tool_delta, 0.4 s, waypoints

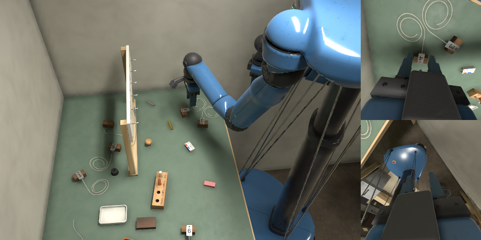R 340 1116 1194, 0 100 1, 42 -1 91, 40. L 47 1152 1122, 0 100 0, 23 0 -97, 40. Base. Camera 2093, 0 76 66, 100 0 0

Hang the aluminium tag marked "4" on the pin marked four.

R500500500 L492505549500500496496
